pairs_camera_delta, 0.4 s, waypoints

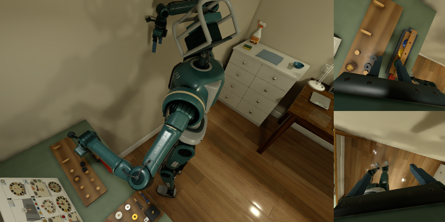R -62 -412 1104, -19 63 75, 29 -70 66, 110. L -430 212 934, -39 43 82, 56 -59 58, 38. Base. Camera 1810, 11 -67 -73

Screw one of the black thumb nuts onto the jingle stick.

L: position x=-4 y=+51 z=-31 rotation rx=-6.4 ry=+2.1 rz=-15.6 | base forward=+0 left=+0 turn_left=+0.0
